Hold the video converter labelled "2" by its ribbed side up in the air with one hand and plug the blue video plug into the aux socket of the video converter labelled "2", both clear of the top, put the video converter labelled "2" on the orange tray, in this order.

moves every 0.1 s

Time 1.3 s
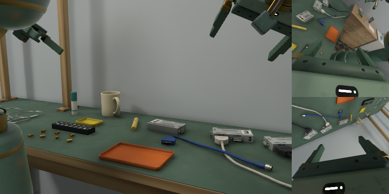C511 R546507394484559579408462509110e507451301 L431508465574551456473463411110e339462440

hold
R500499500 L500499500
hold
Re501502498 Le498503501
Re501504497 Le496505502
Re501504496 Le495507502
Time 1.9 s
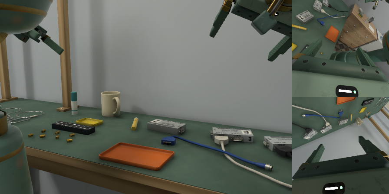C511 R546507394484559579408463509110e507452301 L431508465574551456473463411110e338464441

Re502504496 Le495507502
Re502505496 Le495509502
Re502506495 L500499500e494510503
R500499500e502507495 Le494511504
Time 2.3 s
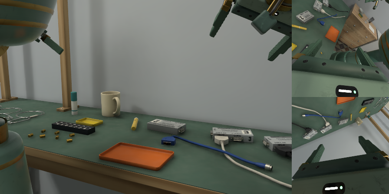C511 R546507394484559579408463509110e508454299 L431508465574551456473463411110e336467442

Re502508494 Le493512505
Re502509495 Le493513505
R500499500e503509495 L500499500e493514505
Re503509495 Le494514506
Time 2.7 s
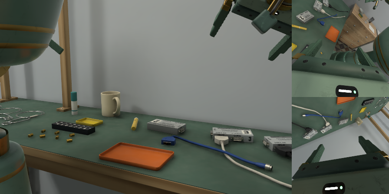C511 R546506394484559579408463509110e509457297 L431508465574551456473463411110e334472444

Re502509495 Le494514506
Re502509496 Le494514506
Re502509496 Le495514506
Re501509496 Le495514507
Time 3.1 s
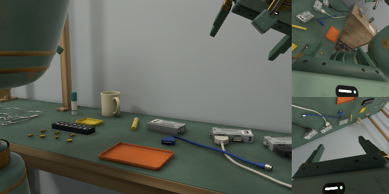C511 R546506394484559579408463510110e510461295 L431508465574551456473463411110e331478446

Re501510497 Le495514507
Re501510497 Le495514507
Re501509498 L500499499e496514507
Re501509498 Le496513508
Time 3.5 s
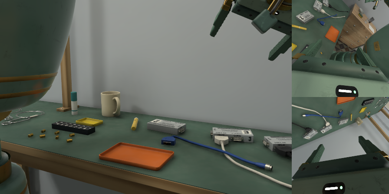C511 R546506394484559579408463509110e511465294 L431508465574551456473463411110e329484449

Re500510498 Le496513508
Re500511499 L501500500e497514508
R500500500e499512499 Le497514508
Re498514500 L500500500e497514508
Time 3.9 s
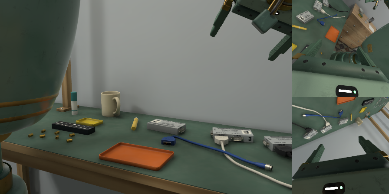C511 R546506394484559579408463509110e511469293 L431508465574551456473463411110e328489453

Re498514501 Le497513508
Re498513501 Le498510506
Re498511501 Le499508505
Re499509501 Le499506504
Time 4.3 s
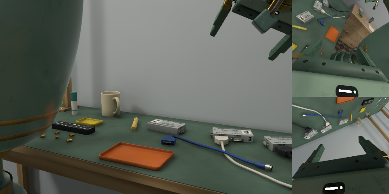C511 R546506394484559579408463509110e510474294 L431508465574551456473463411110e327494455

R500501500 L500501499
Re499505501 L500501500e499504502
R500501500
hold
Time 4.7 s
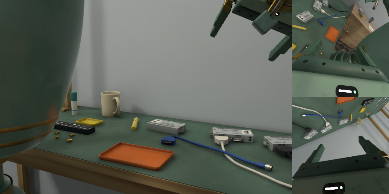C511 R546507394484559579408463509110e510476294 L431508465574551456473462411110e327495456

hold
hold
R500501500 L500501500
R500506500e499505501 L500506500e495494506
R500514500e498512502 L500515500e491494511
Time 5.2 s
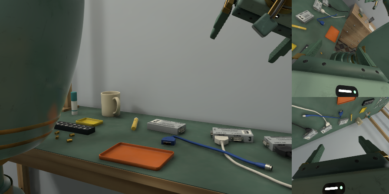C511 R546508394484559579408463509110e510477294 L431510465574551456473463411110e326494457

R500522500e497519503 L500523501e491500512
R500527501e497521503 L500527501e493507509
R500529500e496522504 L500528500e495510507
R500524499e496520503 L500524499e496512506
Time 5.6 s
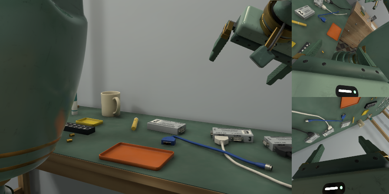C511 R546518394484559579408463509110e509485295 L431520466574551456473462411110e323496461

R500520499e496518503 L500520499e497512506
R500515500e497515503 L499515500e496510507
R499508500e497510502 Le497505506
L500501499
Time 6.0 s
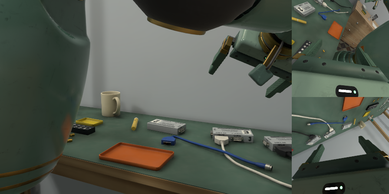C511 R546525394484559579408463509110e507492296 L431526466574551456473463411110e322500464

L500499499
hold
hold
R498501504500498497482
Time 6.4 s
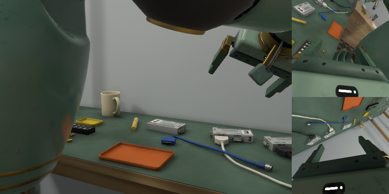C511 R546525394484559579408463509110e507491296 L431526465574551456473462411110e322500464

R495502508500494494500e504513505
R491504514500490489500e505523508
R489506519500486485500
R486507524500482481500
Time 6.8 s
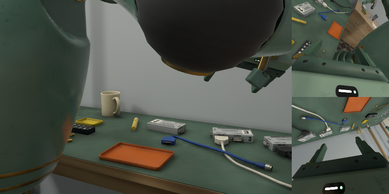C511 R543527401482562577402480493092e510498299 L431526465574551456473462411110e322500464

R486509528500479478500
R490510530500478477500
R494511531500478477500
R495512531500478477500
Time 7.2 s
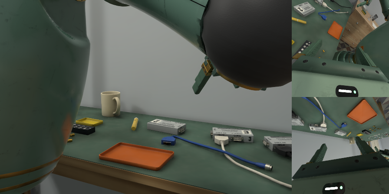C511 R539531414480568570408512463092e522502306 L431526465574551456473462411110e322500464

R493511532500478477500e535506527
R490510533500478478500
R488509533501477478500
R485508531501476479500
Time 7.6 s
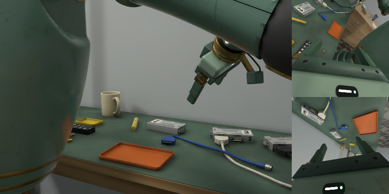C511 R534536427481574564433538436092e537502319 L431526465574551456473462411110e322500464

R483507529501475479500
R481505528500475480500
R479504526500475481500
R478504522500475482500
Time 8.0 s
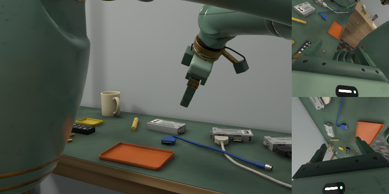C511 R526538439481580557473552419092e553493335 L431526465574551456473462411110e322500464

R479504519501474482500
R484504520501474482500e525421565
R488506523500473483500e513424572
R488508526500472484500e501443573
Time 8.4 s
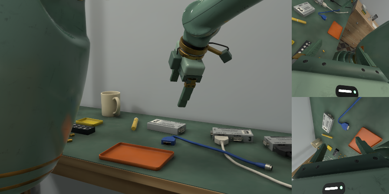C511 R520540448481585550519553417092e563464360 L431526465574551456473462411110e322500464

R489508527500472485500e494462565
R490507526500472486500
R491507526500472486500
R492507526501472486500
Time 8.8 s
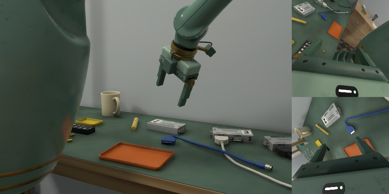C511 R516544459481589542561544434092e558450386 L431526465574551456473462411110e322500464

R493507526501471487500
R494507525500471488500e481491540
R494506526500471488500e485501533
R495507525500470488500e490508526
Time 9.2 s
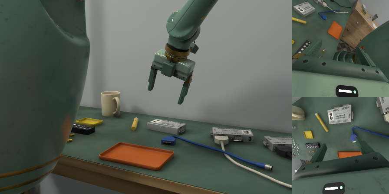C511 R513547470481592534589531466092e551447403 L431527465574551456473462411110e322500464

R496507525501469488500
R496507524501469489500
R497507524501469490500
R498507524500469491500
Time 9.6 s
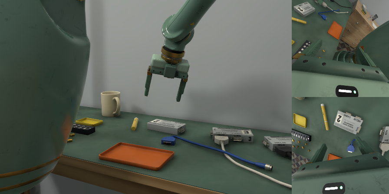C511 R512550479481594527598518503092e547453413 L431526465574551456473462411110e322500464

R498507524500469492500
R498506522500471493500
R500504514501481495500
hold
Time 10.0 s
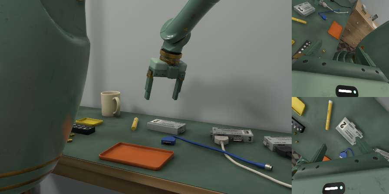C511 R511552488482596520591509541092e544461419 L431527466574551456473462411110e322500464

hold
R500499499500500500500
hold
hold
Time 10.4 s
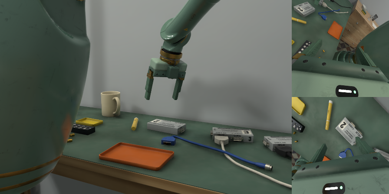C511 R511552488482596520591509541092e544461420 L431526465574551456473462411110e322500464

hold
R503498498500500499500
R511495495500500498500
R523491491500501496500
R536486486499501493500
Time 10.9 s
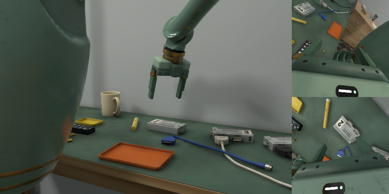C511 R516551486484597520591506541092e546459417 L431527466574551456473462411110e322500464

R546481480498501491500
R553477472498502490500
R558475464497503490500e515477462
R559473457496503490500
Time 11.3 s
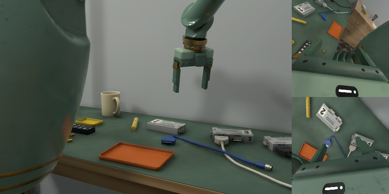C511 R537542475498598518592495538092e552451404 L431526465574551456473462411110e322500464

R557472451496504491500
R551473447496504493500
R543476446497504496500
R532480448
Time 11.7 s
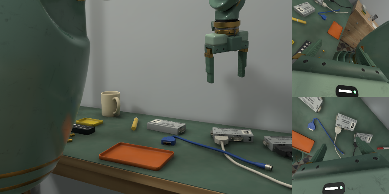C511 R556532457508599514593488534092e558447381 L431526465574551456473462411110e322500464

R521486451499501501500
R509492456499499503500e505520448
R497498464500497504500
R487503474502494505500
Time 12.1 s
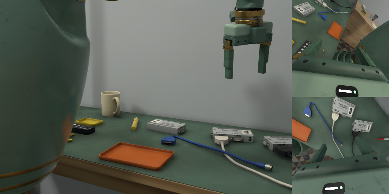C511 R563527437505599515593490535092e561456358 L431526465574551456473462411110e322500464

R478506484503491506500
R472506494504488506500
R467504502505486505500e498542493
R465502508506484503500e498543501
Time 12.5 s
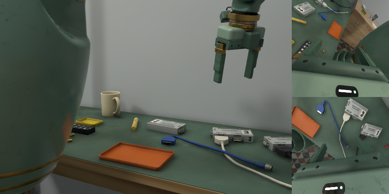C511 R554529433495598520588495546092e561476350 L431526465574551456473462411110e322500464

R464498512507483502500e498540508
R465496515507484501500e497539514
R468494516506485500500e497533519
R471492516506486500500e497527520
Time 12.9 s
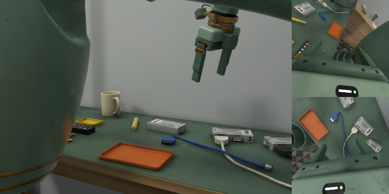C511 R539528439487595528574490567092e560491355 L431526465574551456473462411110e322500464

R476493513506488500500
R481494510505491499500
R487495507504494499500
R493496504502496499500
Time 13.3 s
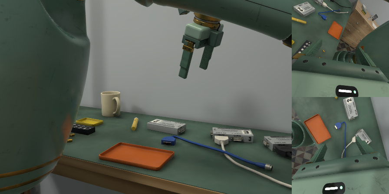C511 R531525444485593532564485575092e559497361 L431526465574551456473462411110e322500464

hold
hold
hold
hold
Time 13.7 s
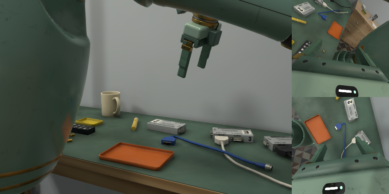C511 R530525444484593533562484576092e559497361 L431526465574551456473462411110e322500464

R497505509499500500500
R493511520498500500500
R488518533496499500500
R485523542495498499500
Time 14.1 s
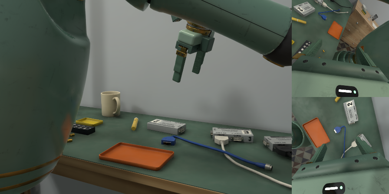C511 R527531454484594528562487578092e558503371 L431526465574551456473462411110e322500464

R483526548495498499500e478528559
R482527550495498499500e473525558
R482527550495498498500e470520555
R482527550495498498500
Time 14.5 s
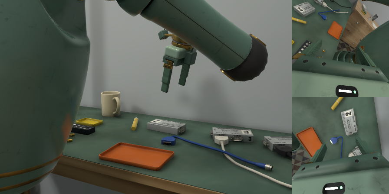C511 R521541472484597521559492580092e547513396 L431526465574551456473462411110e322500464

R482527550495498499500
R483527549495498499500
R484529546496498499500
R485532541497499499500
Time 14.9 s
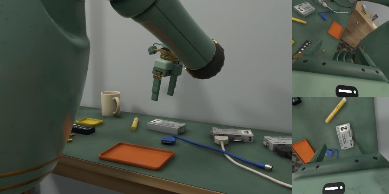C511 R513554495484598511556500583092e532515416 L431526466574551456473462411110e322500464

R488536529499499499500
R491537516500500499500
R495532506
R497522502
